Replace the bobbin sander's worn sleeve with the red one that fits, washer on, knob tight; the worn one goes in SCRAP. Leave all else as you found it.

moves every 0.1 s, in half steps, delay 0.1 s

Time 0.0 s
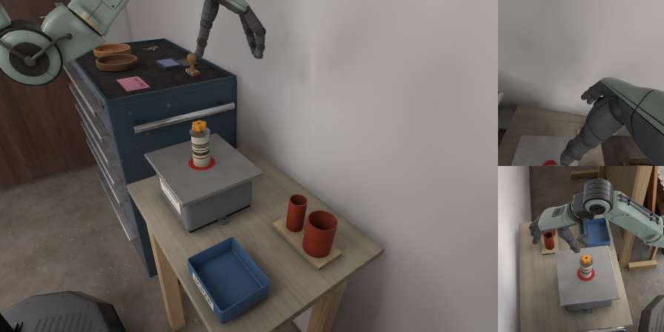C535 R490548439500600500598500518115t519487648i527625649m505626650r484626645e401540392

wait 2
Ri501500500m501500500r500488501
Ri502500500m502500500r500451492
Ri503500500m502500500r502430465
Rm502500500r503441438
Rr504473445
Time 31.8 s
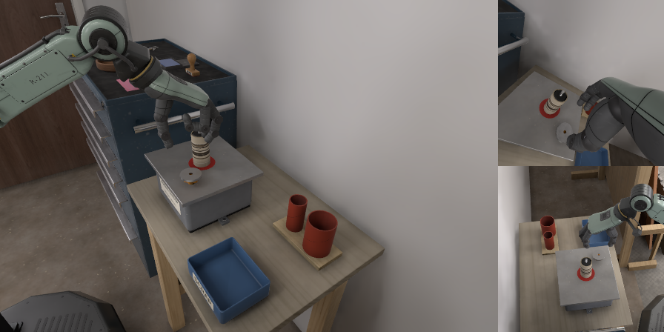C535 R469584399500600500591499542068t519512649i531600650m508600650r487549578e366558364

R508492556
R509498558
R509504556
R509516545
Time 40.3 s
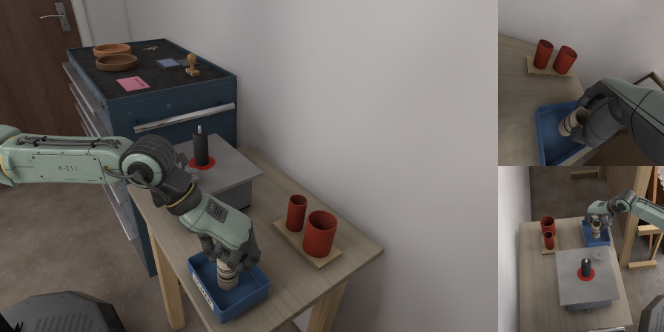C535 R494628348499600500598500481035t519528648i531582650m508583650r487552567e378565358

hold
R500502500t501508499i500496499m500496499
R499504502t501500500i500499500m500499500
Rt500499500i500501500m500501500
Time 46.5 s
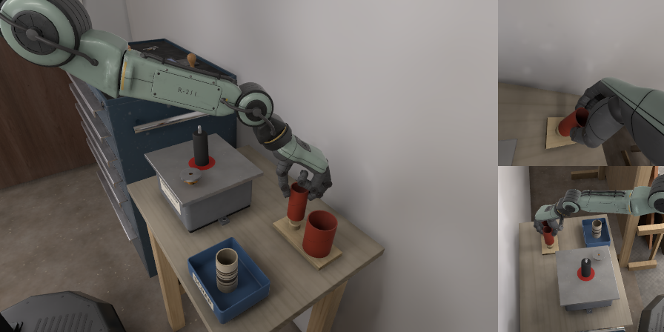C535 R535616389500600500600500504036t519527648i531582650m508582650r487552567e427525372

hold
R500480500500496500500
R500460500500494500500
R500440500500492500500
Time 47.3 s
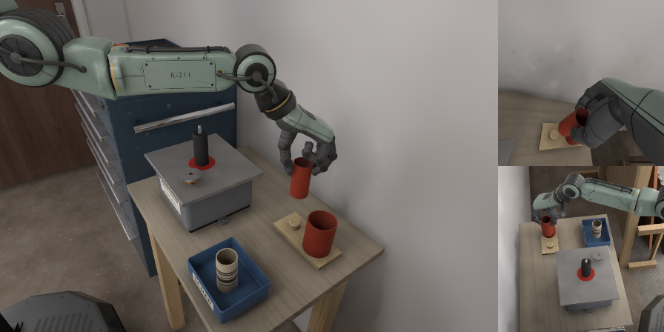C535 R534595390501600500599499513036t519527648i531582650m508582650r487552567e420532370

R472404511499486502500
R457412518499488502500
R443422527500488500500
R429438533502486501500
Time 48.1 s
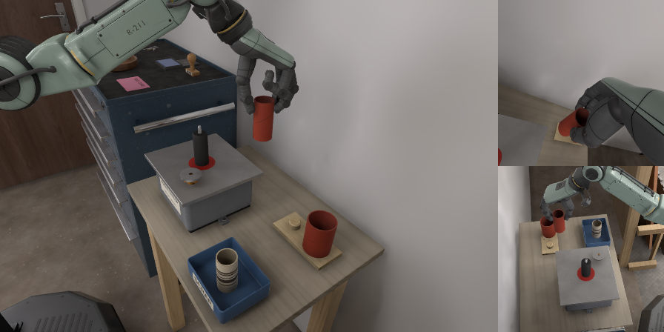C535 R509565401501600500594499533036t519527648i531582650m508582650r487552567e406543371

R406498544499486502500
R406500544501488503500
R408500543501492503500
R417502539
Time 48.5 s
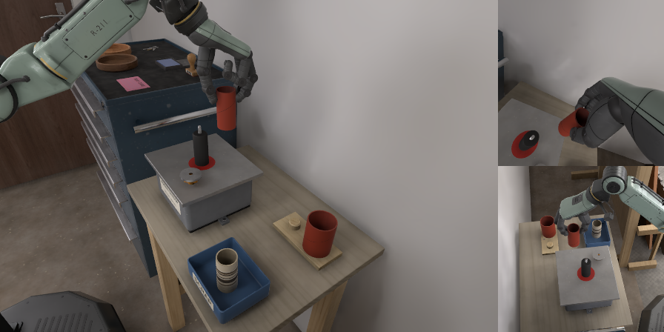C535 R488564411501600500591499541036t519527648i531582650m508582650r487552567e392550373

R429506533501498503500
R447516525
R468526515
R485532508
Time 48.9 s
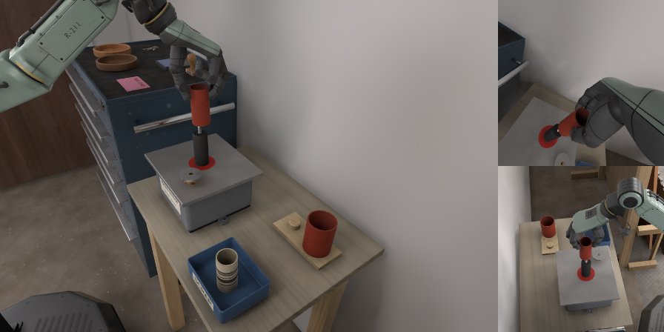C535 R474567417501600500591499542036t519527648i531582650m508582650r487552567e381554373

R496534503
R499520502
hold
R500500500
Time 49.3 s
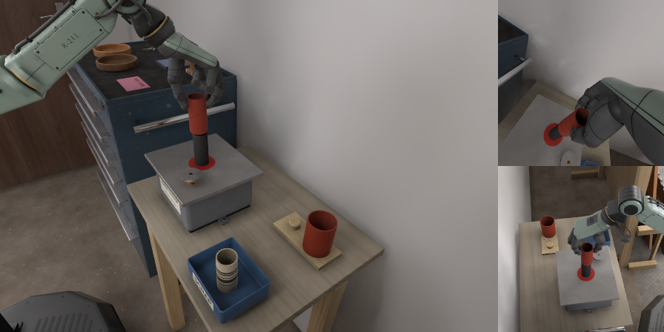C535 R473572418500600500591500543036t519527648i531582650m508582650r487552567e377555372

hold
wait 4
R500502500
R502506501
R502508501
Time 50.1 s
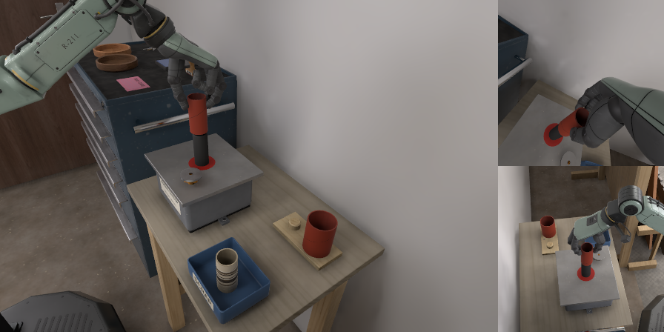C535 R473572418500600500590500543036t519527648i531582650m508582650r487552567e377555372

R502508501
R500508500
R500510500
R500510500
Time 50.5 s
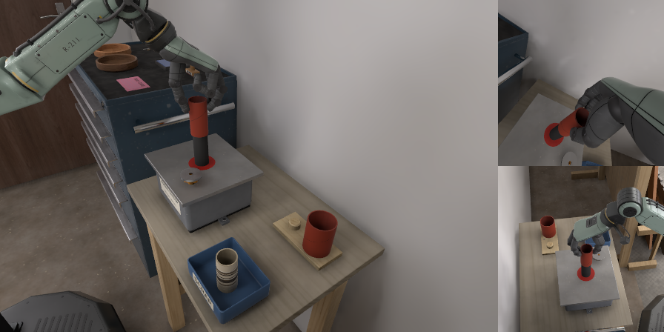C535 R473574418500600500590500543036t519527648i531582650m508582650r487552567e377555372

R500510500
R500506500
R500502500
hold
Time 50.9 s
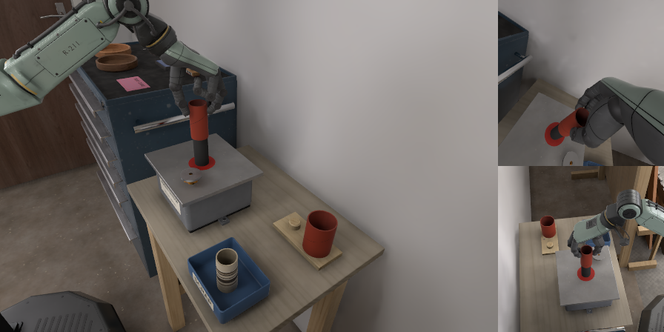C535 R473576418500600500590500543036t519527648i531582650m508582650r487552567e376556371

hold
R500516500
R500532500
R500546500
R500554500
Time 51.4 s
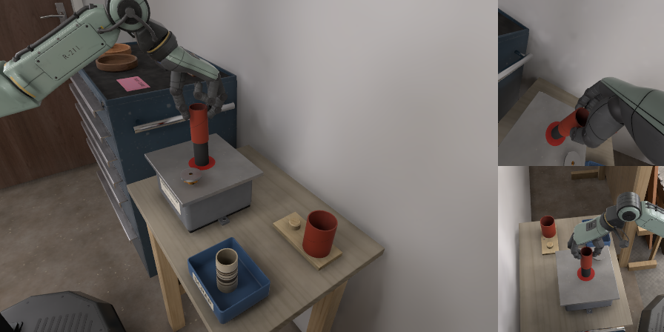C535 R473580418500600500590500543036t519527648i531582650m508582650r487552567e375556371

R498556499
R498554499
R500544500
R500532500
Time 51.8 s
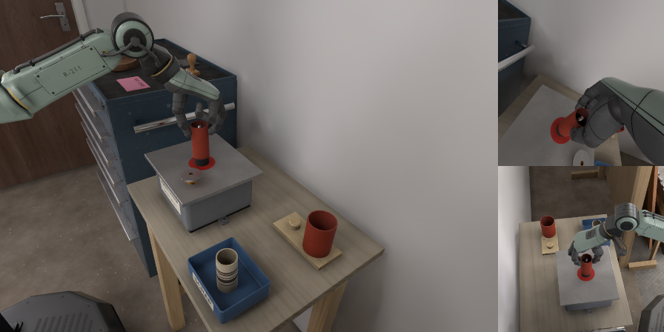C535 R473592418500600500590500543036t519527648i531582650m508582650r487552567e371557369

R500516500
hold
hold
hold
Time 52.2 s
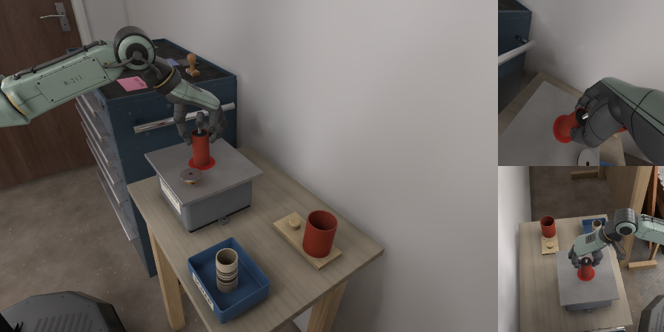C535 R473596418500600500590500543036t519527648i531582650m508582650r487552567e370557369

hold
R500502500t500508499i499496499m500496499
Rt500499500i500499500m500499500
R498502499i500501500m500501500
hold
Rt501500500i500501500m500501500
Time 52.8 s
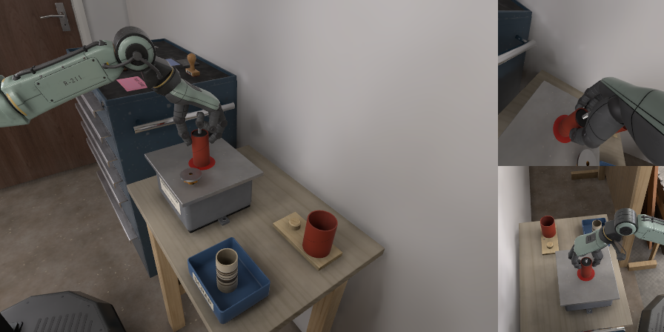C535 R473597418500600500591500543039t519525648i531583650m508584650r487552567e370557369

R500498500t500499500i500501500m500501500
R500482500t500495500i500506500m500505500r500500501
R500464500t500492500i500511500m500511500r500498505
R500448500t500490500i500512500m500513500r500498506
R501442498t500489500i500512500m500512500r500499506
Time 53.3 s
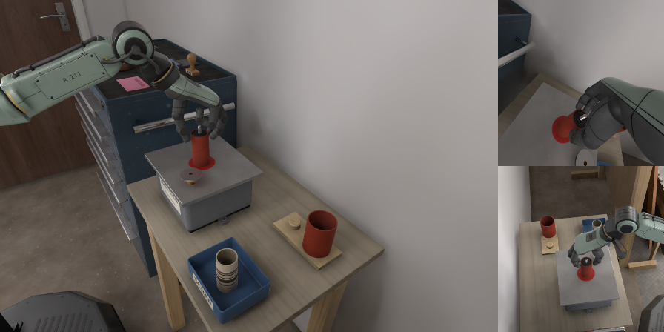C535 R473593418500600500591500543049t519521648i531589650m508589650r487551569e370557369

R499452488t500489500i500511500m500510500r500499507
R497468476t500489500i500511500m500510500r500499506
R493484456t500494500r500499505
R489494438r500499502
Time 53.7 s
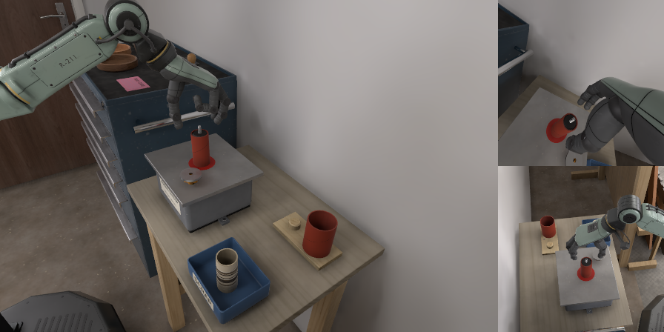C535 R472582415500600500591500543078t519507649i531604650m508604650r487549577e372557369

R487500433m500501500
R488506440
R491524453
R496540464
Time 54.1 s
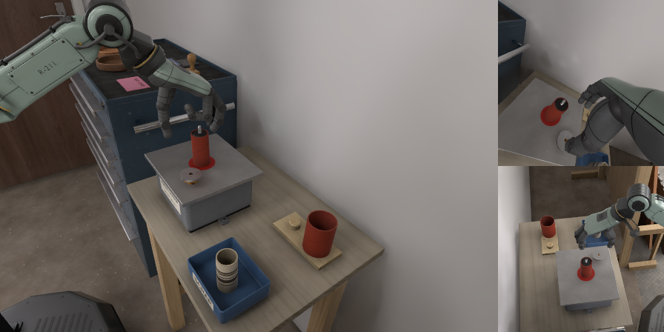C535 R470582402500600501590500543084t519505649i531608650m508608650r487548579e367558365

R497556476
R497564487
R498558495
R498540499
